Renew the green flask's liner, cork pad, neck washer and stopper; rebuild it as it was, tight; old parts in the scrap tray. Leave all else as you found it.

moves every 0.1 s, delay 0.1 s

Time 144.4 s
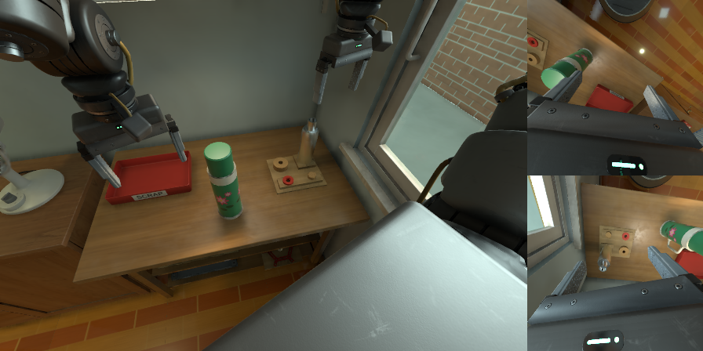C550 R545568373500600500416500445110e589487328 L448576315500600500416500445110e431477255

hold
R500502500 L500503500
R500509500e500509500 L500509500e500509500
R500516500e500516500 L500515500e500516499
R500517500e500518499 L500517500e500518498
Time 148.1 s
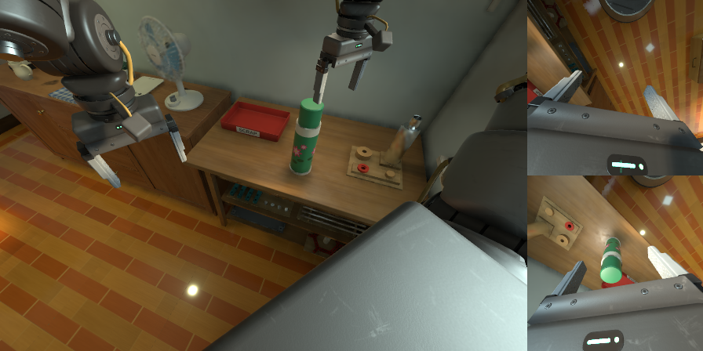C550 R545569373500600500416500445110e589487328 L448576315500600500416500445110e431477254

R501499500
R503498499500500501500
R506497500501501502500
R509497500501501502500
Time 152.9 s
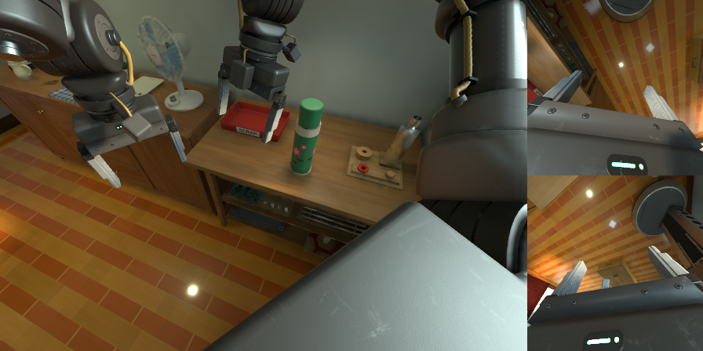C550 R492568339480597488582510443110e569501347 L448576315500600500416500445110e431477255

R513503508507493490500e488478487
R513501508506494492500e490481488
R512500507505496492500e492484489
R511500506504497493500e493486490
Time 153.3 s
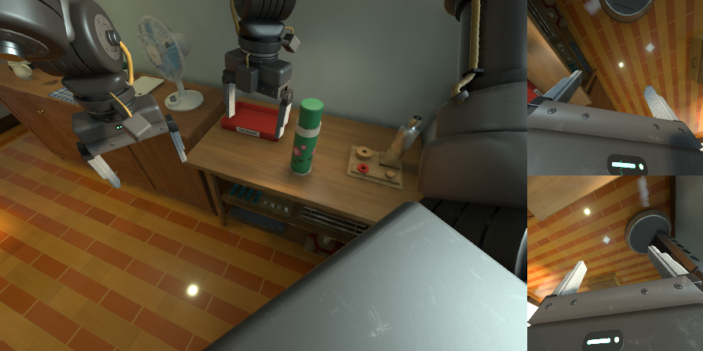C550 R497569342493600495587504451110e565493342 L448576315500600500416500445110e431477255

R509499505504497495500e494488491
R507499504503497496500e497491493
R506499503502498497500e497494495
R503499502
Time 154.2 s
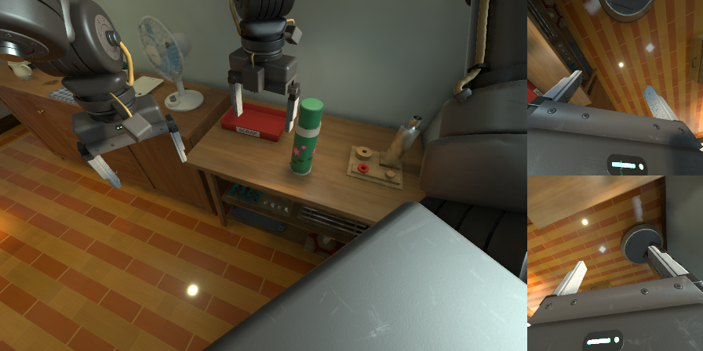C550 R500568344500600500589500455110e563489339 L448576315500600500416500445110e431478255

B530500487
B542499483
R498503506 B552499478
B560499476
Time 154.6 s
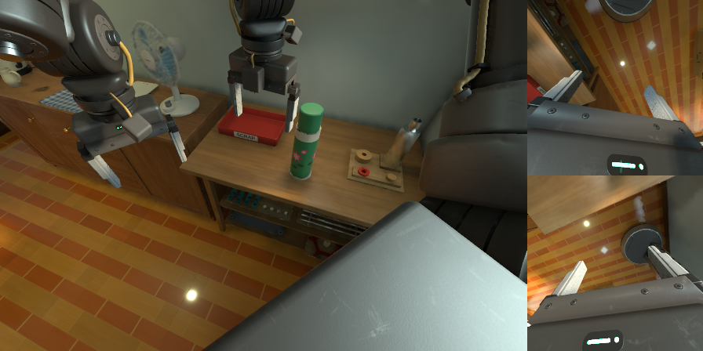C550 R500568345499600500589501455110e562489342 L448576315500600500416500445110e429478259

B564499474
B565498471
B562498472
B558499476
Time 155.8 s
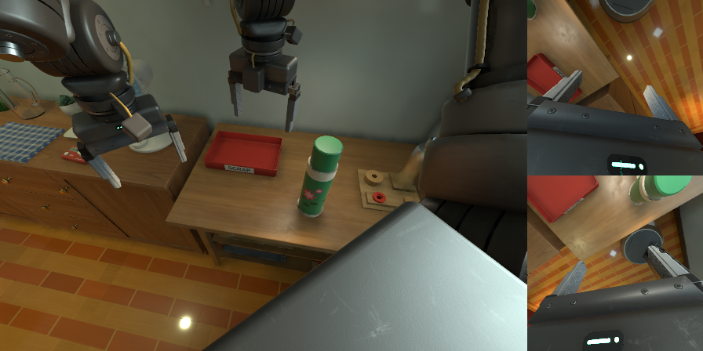C550 R500568345500600500589500455110e564489340 L448576315500600500416500445110e431478257

R501502504 B516499445
B519499437
R502500501500501500500 L502500501 B521499431
B521498426
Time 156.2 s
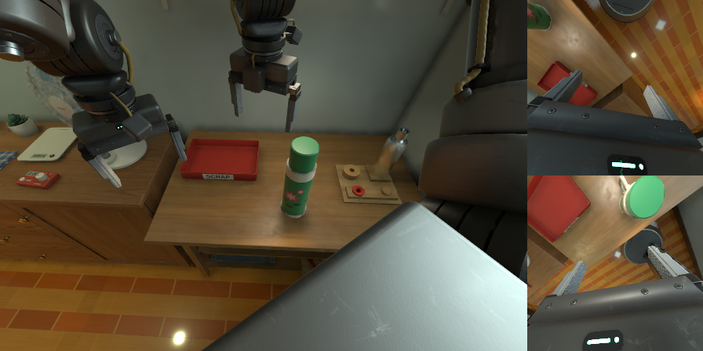C550 R501569344500600500589500455110e566489338 L448576315500600500416500445110e432477257

B522498425
B521498428
B520499434
B518499440
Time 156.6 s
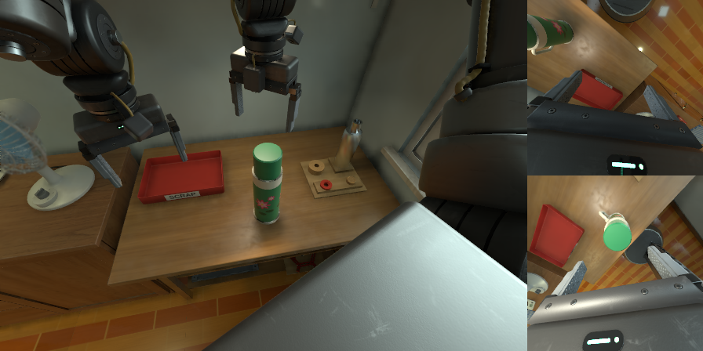C550 R501568344500600500589500454110e565489338 L449576315500600500416500445110e431478257

B515499449
B510499462
R500499498 L499499498 B507499476
R499499498 B503499489
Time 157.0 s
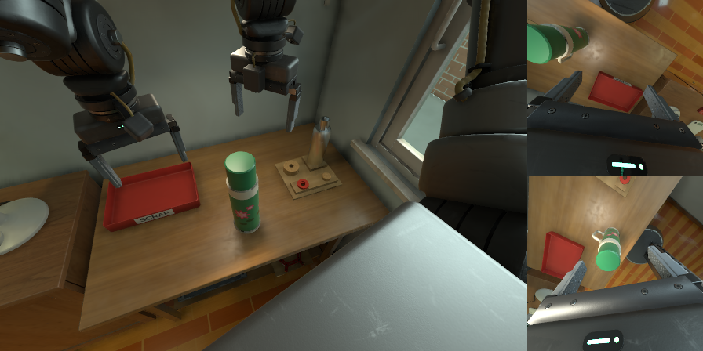C550 R501568344500600500589500454110e564489338 L449576315500600500416500445110e431477255

R497500499500499499500 L498500498
R497500499
hold
hold
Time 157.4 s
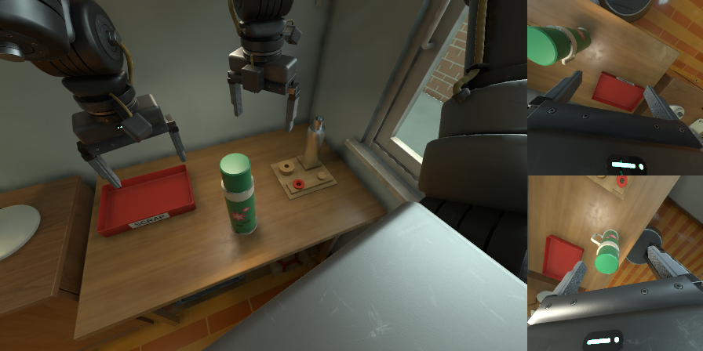C550 R500568345500600500589500455110e563489339 L448576315500600500416500445110e431477255

hold
L499500496497491495500 B500500500
L496500491494482489500
L494501489492477484500
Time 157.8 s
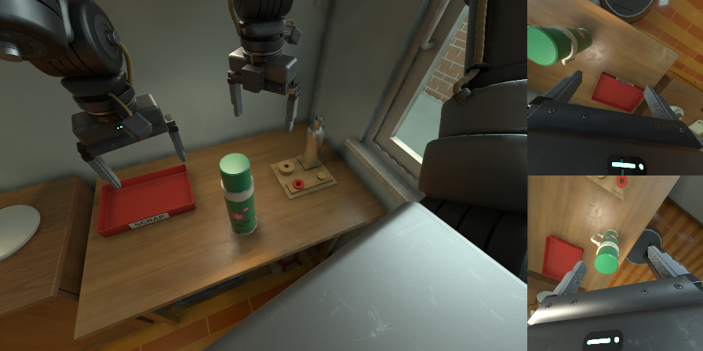C550 R500569345500600500589500455110e562489339 L448576314505600497421502438110e424479254

L494501489492475483500
L495500489491474483500
L497500489491474483500
L499501490492474482500
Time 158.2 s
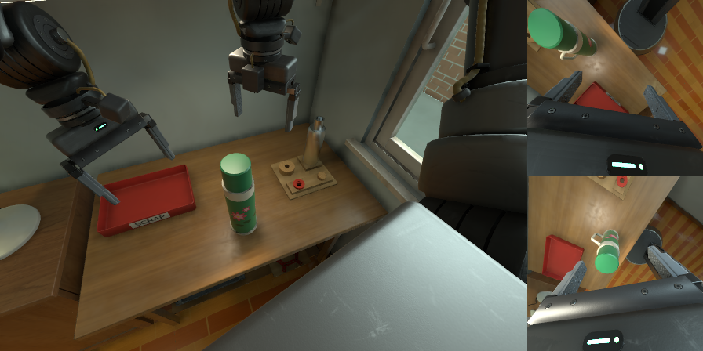C550 R500568345500600500589500455110e563489339 L446576309531595492450509414110e402487251

L499503492493474481500
L500507494494475480500
L503511495496476479500
L506515498498476479500
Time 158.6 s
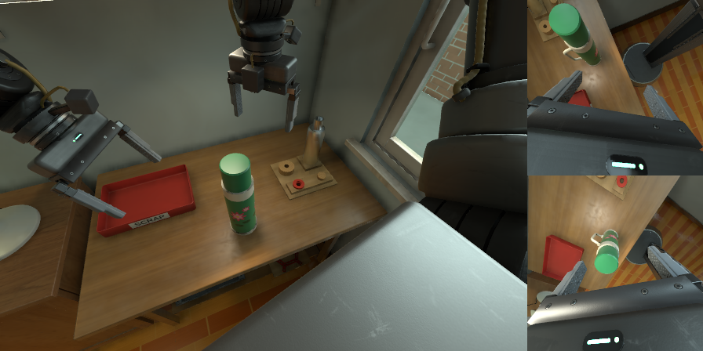C550 R500568345500600500589500455110e563489339 L446578306557582501488509401110e379503244

R500501499500500500482 L510519499500476478500e457549480
R496506497 L512523501503478477500e463553482
R489513494 L514526503505479477500
R481521489 L515530505508479477500
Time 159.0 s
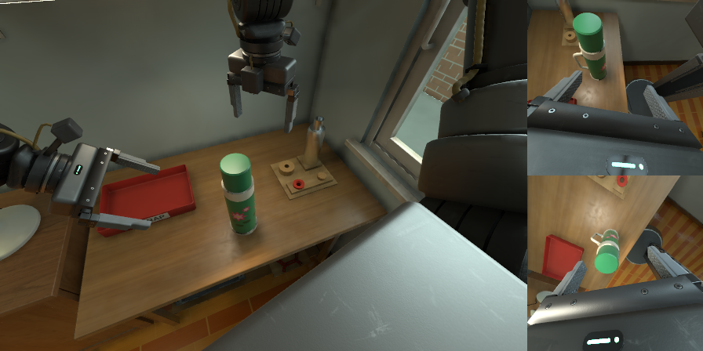C550 R499570344500600500589500455096e560490340 L450587306576560525524509403110e363525237

R475528486 L516532506509479477500
R473531485 L517535506510480477500
R475529486 L518535507511480478500
R481522489 L518534507511481479500
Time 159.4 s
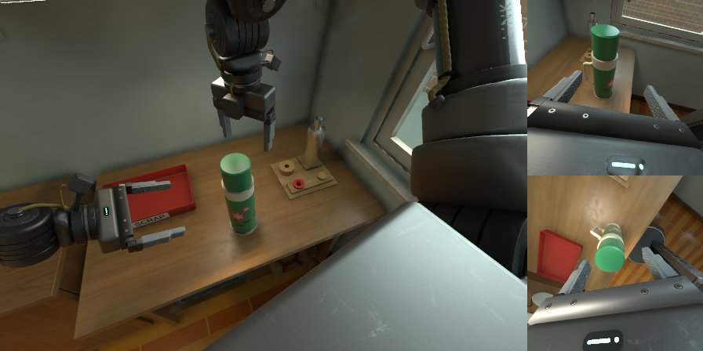C550 R489582338501600500589499455092e547495344 L457600309579528554554507416110e358560234

R488514492 L519530509509483482500e519586499
R495507496 L522523515507486486500e526568509
L525514521505491491500
R501500500 L524508522503495495500
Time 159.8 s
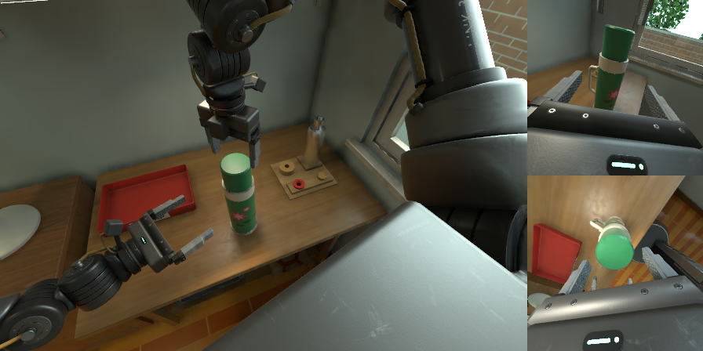C550 R484587335501600500589499455092e543497345 L465611314569503573573500431110e367589237

L518503517
L510500509
hold
L500500500
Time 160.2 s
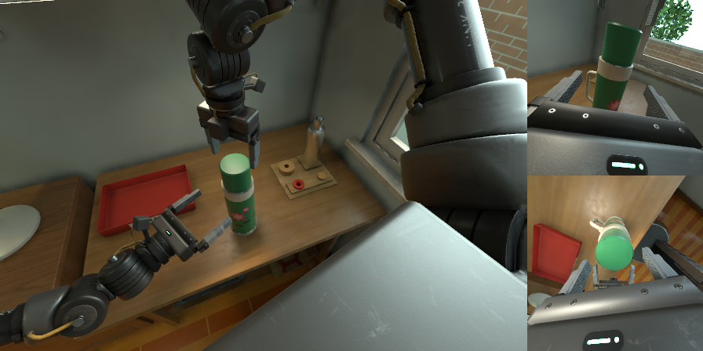C550 R484587335500600500589500455092e542497345 L471613320567500575575499433110e372593241

hold
hold
hold
hold
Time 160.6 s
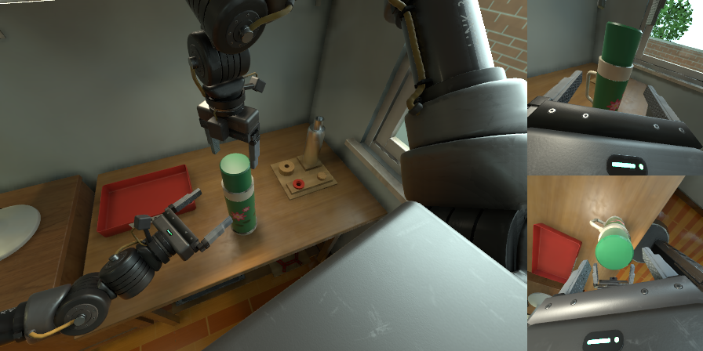C550 R484587335500600500589500455092e543497345 L471613320567500575575500433110e372593241

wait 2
R500507500 L507500507
R499515501e495506504 L514501515
R499523501e493510506 L524501525
R500525501 L529501533
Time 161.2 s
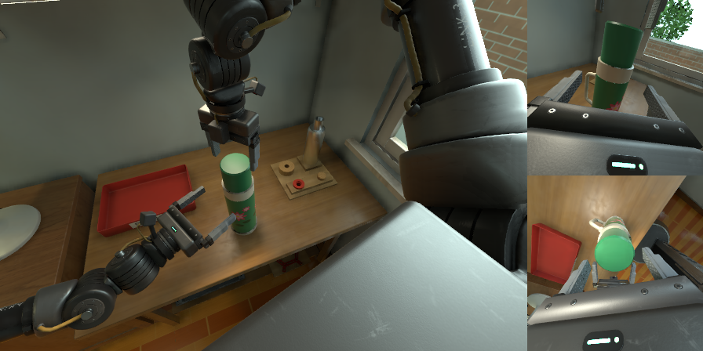C550 R484591335500600500589500455092e541499347 L475613325567500574574500433110e376594248

R501521500 L530501533e529503532
R501514500 L526501527e526501527
R500507499 L519500519
L512499513
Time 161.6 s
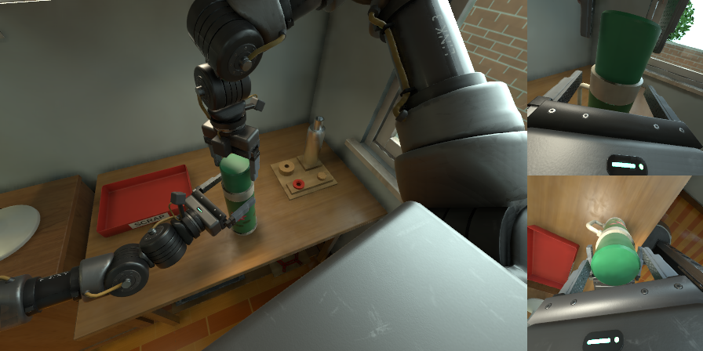C550 R484599335500600500589499455092e539503348 L486613337567500574574500433110e387595259

L505499506
hold
hold
R500500500500500500460 L500500500501500500460
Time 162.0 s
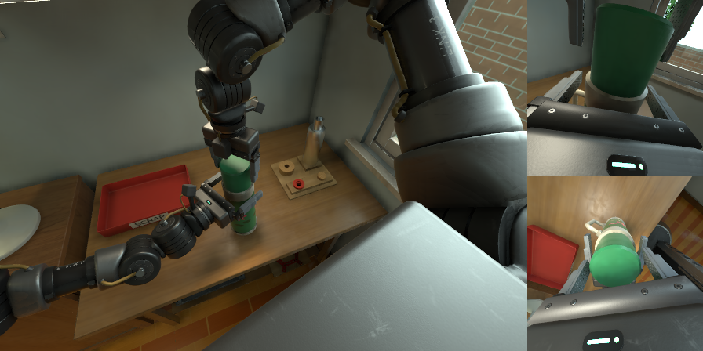C550 R484599335500600500589500455092e539503349 L488613340567500574574500433110e389595260

R500500500500500500460 L500500500501500500460
R500500500500500500460 L500500500500500500460
R500499499500500500460 L500500500500500500460
R500499499500500500460 L500500500500500500460
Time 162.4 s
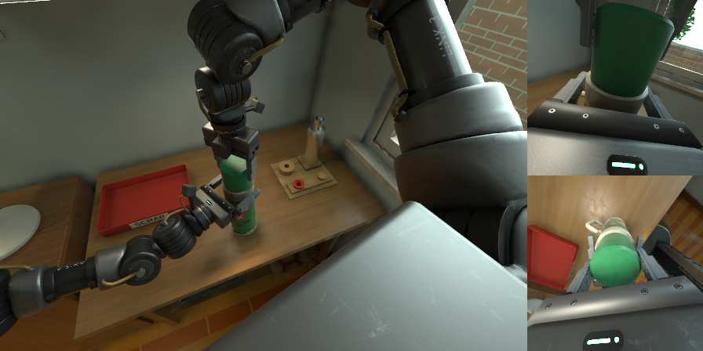C550 R484599335500600500589500455073e539503349 L488613340567500575575500433083e389595260

R500499500500500500490 L500500499500500500490
R500499500500500500490 L500500499500500500490
R500499500500500500490 L500500499500500500490
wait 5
L500502499
L500504499
R500493500 L500507499
R500486500 L500509499
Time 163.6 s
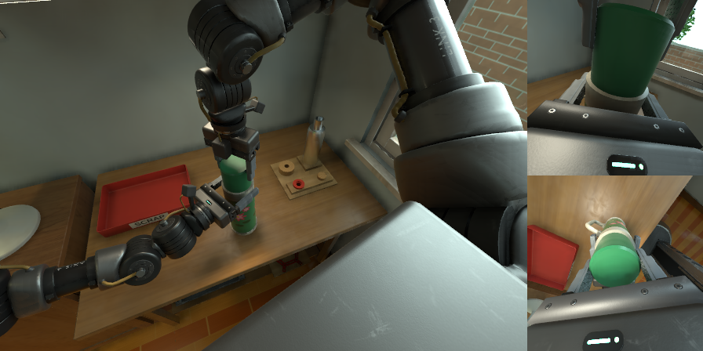C550 R484599335500600500589500455073e539503349 L488613340567500575575500433083e389595260

R500478500
R500474500
R500466501
R501460501
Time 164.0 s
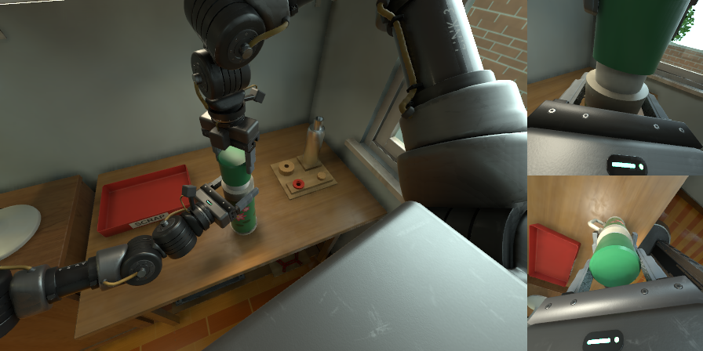C550 R484590335500600500589500455073e542497346 L488613340567499575575500433083e389596261

R504461502e513477484
R508468503e514481486
R513478506e517488491
R518488508
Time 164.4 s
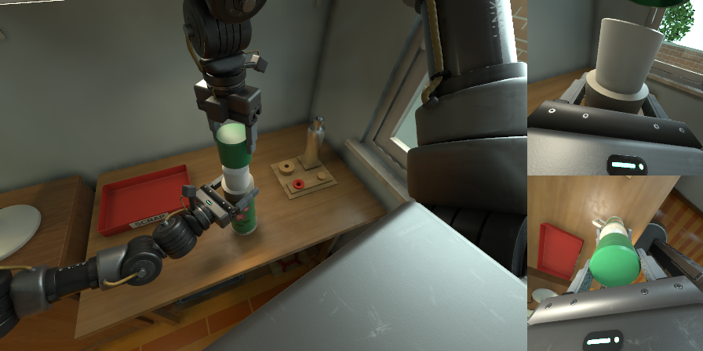C550 R486575336500600500589500455073e549490341 L488613340567499575575500433083e389596261

R523501512
R525512515
R525526519
R522536523
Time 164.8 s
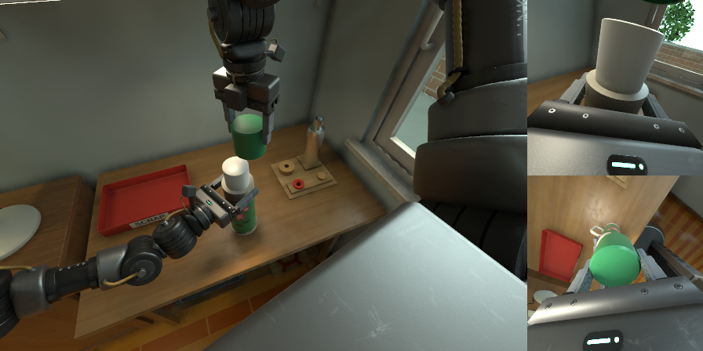C550 R496576341500600500589500455073e558493344 L488613340567499575575500433083e389596261

R516544525e509526518
R509547526e500526517
R502548527
R497548527
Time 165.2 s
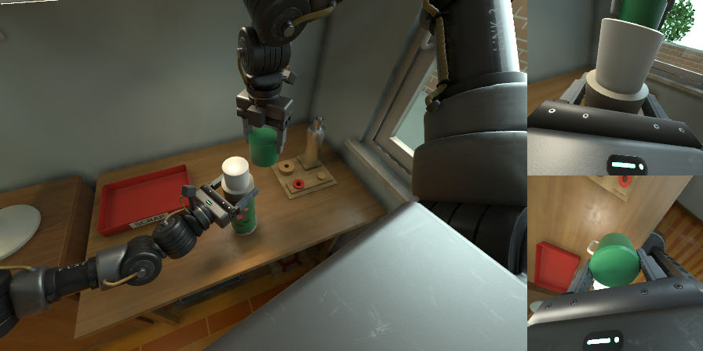C550 R502594351501600499589499455073e559505351 L488613340567499575575500433083e389596261

R491547527e485536519
R485547527e481539518
R480545527e477538515
R476544526e470532510
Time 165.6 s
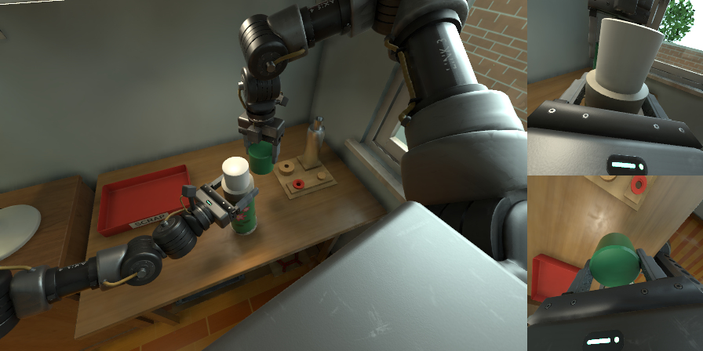C550 R497614362501600499589499455073e551520358 L488613340567499575575500433083e389596260

R473542525
R470540524
R467539524e464537503
R465537524e462539500
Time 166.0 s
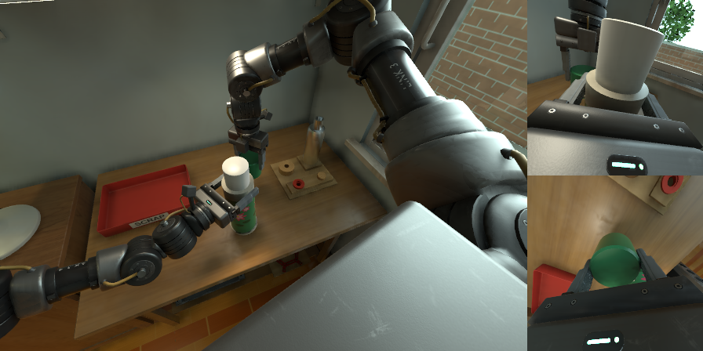C550 R486632372501600499589499455073e536534361 L488613340567499575575500433083e389596261

R464536523
R463534520
R468530516
R476524512
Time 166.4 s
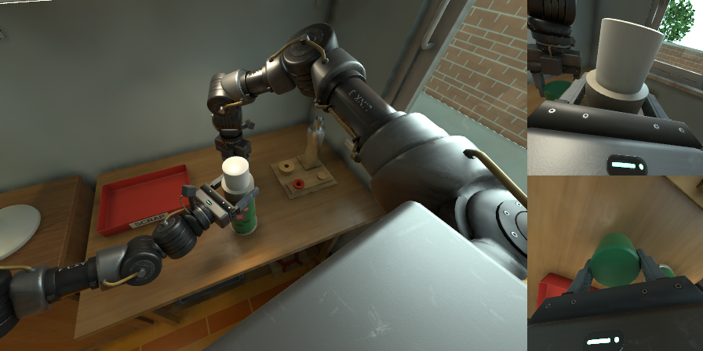C550 R472647380501600499589499455073e519548357 L488613340567499575575500433083e389596260

R487518506
R494515502e494518497
R498510501
R500507501
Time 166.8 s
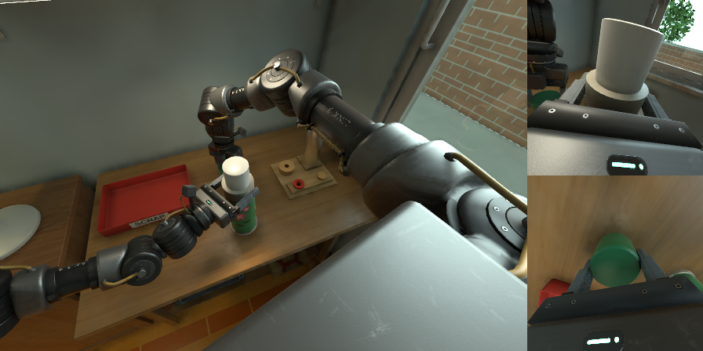C550 R468654382500600500589500455073e515556355 L488613340567499575575500433083e389596261

R499505501
R499505500
R500504500
hold
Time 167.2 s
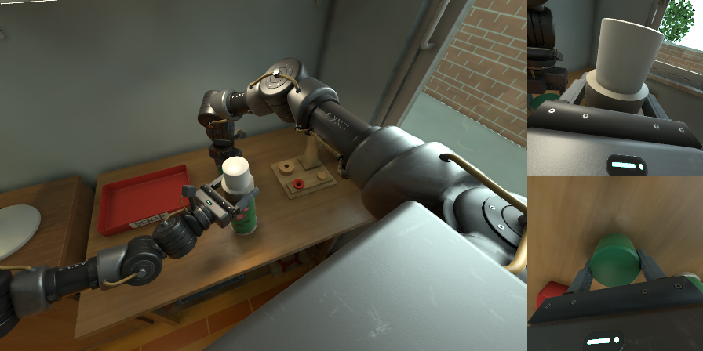C550 R467656383500600500589500455073e514557355 L488613340567499575575500433083e389596261

hold
hold
R499501501500500500515
hold
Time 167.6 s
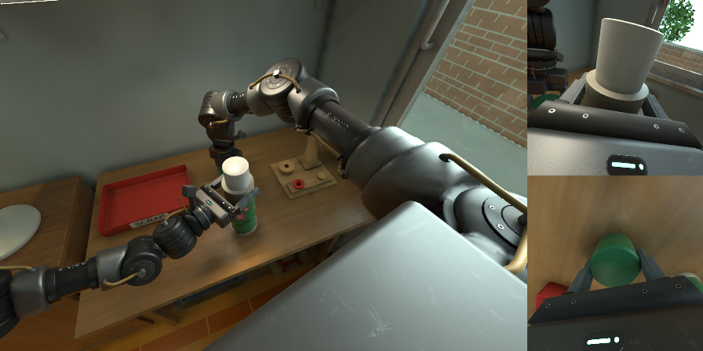C550 R467656383500600500589500455074e514557355 L488613340567499575575500433083e389596261

hold
hold
R500499501
R500491501
R501481501
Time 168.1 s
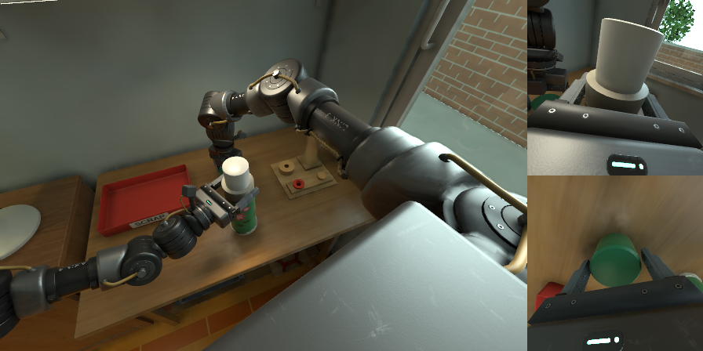C550 R467656383500600500589500455088e515556355 L488613340567499575575500433083e389596260

R502472499
R505467498
R512466493
R519466488500500500494
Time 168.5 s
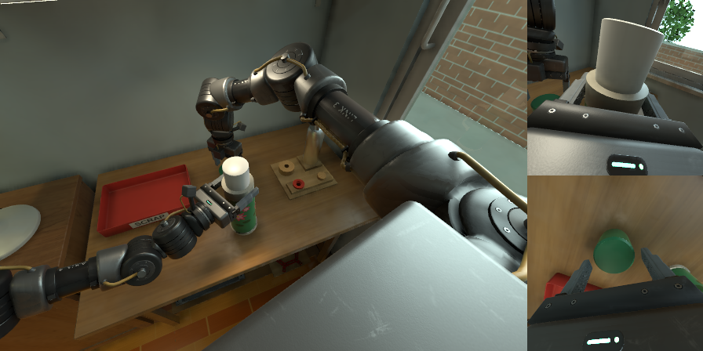C550 R469643382500600500589500455088e521546358 L488613340567499575575500433083e389596261

R525466482
R527465477e538471506
R526464472e535471503
R523463469e531471500
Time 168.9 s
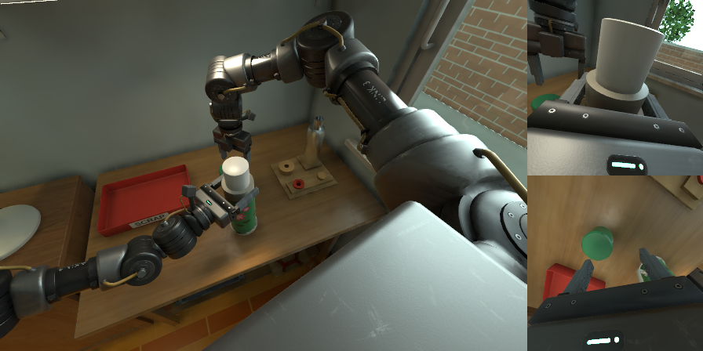C550 R479629373500600501589501455082e536534361 L488613340567499575575500433083e389596260

R519464467e524472497
R515463465e518464492
R510464464e511465490
R506464462e507468489
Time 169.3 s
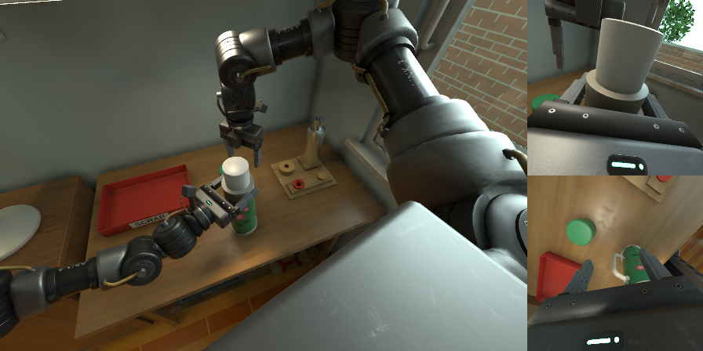C550 R487613359500600501589501455082e545520358 L488613340567499575575500433083e389596260

R500464462e500464485
R496465462e495464483
R492470465e491472485
R491477471e490481489
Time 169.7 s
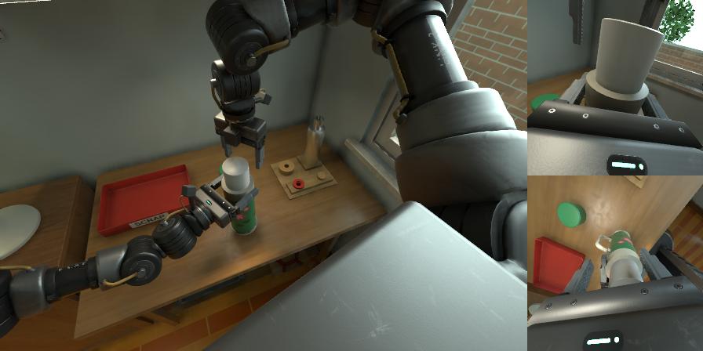C550 R487598343500600501589501455082e544507352 L488613340567499575575500433083e389596261

R492486481
R493495489
R496507494
R498516498
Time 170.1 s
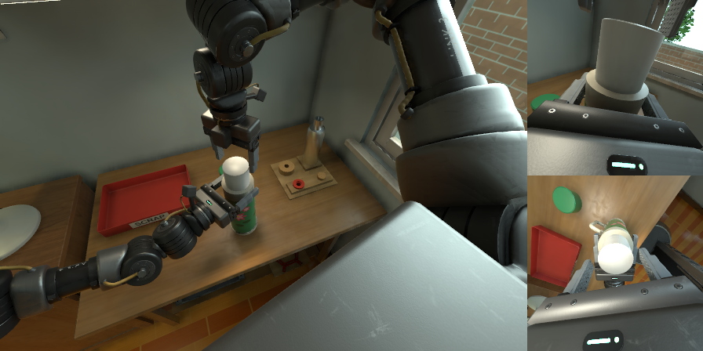C550 R484593336500600501589500455082e541505350 L488613340567499575575500433083e389596261

R500519501
R500517502
R500511501
hold
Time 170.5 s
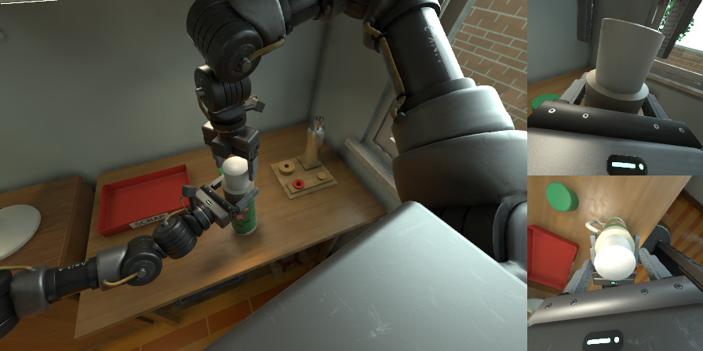C550 R484600335500600500589500455082e539509352 L488613340567499575575500433083e389596260

hold
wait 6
R500501502
R500501503
hold
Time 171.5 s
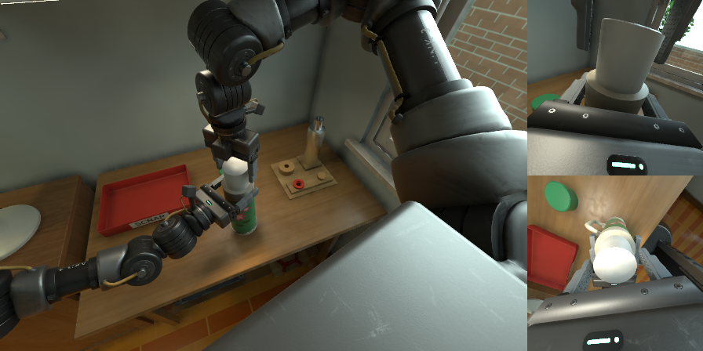C550 R484600335500600500589500455082e539509352 L488613340567499575575500433083e389596261

hold
hold
R499500501499500500476
hold
R500501501
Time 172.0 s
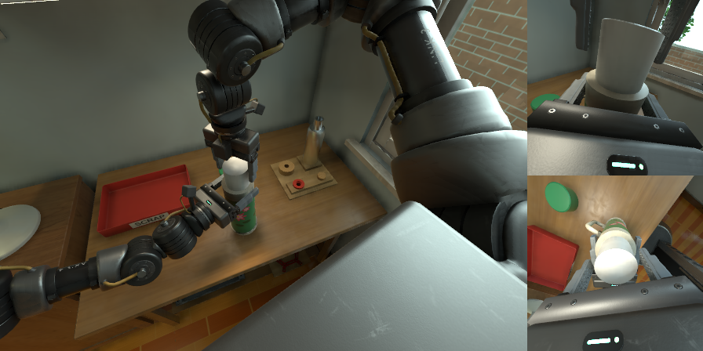C550 R484600336500600500589500455081e539509353 L488613340567499575575500433083e389596261

hold
hold
hold
R500495501
R500486501
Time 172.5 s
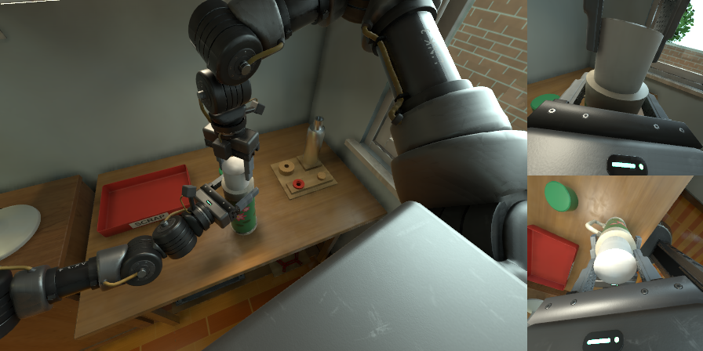C550 R484600336500600500589500455063e540509352 L488613340567499575575500433083e389596261

R500474501
R500465500e507476487
R501465501
R502473502
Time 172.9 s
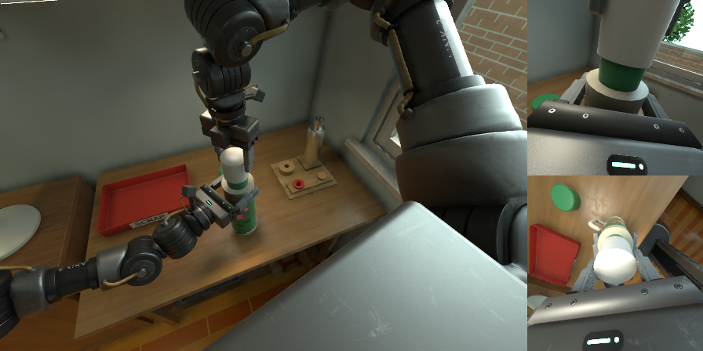C550 R484588335500600500589500455063e543501348 L488613340567499575575500433083e389596260

R508484504e511488493
R516492507e517488493
R526501512e526493496
R536509518
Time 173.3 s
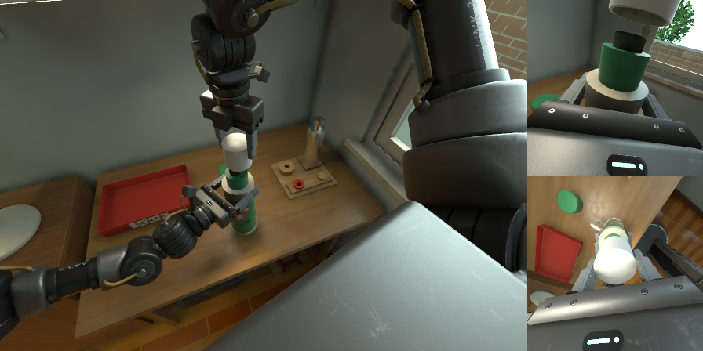C550 R489582337500600500589500455063e550496346 L489613340567499575575500433083e389596261

R539518525
R537527531
R530534533
R522538534
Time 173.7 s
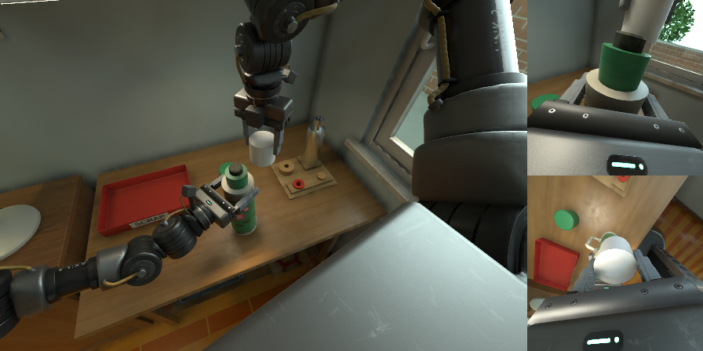C550 R504591348500600499589500455063e564505351 L488613340567499575575500433083e389596260

R514541535
R507544536
R501545535
R495545534
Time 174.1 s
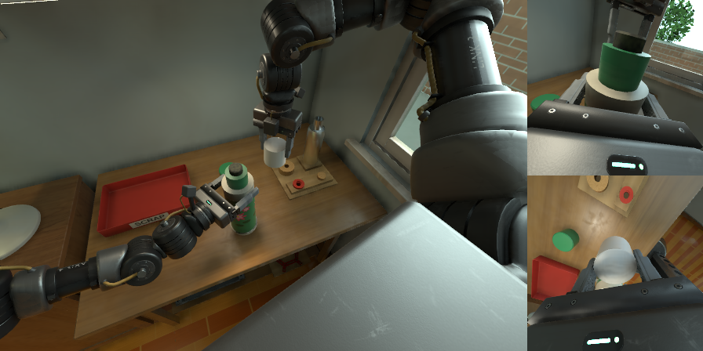C550 R509608362500600499589499455063e565518357 L488613340567499575575500433083e389596260

R489545533
R485545533
R482545532
R479544530e472540509
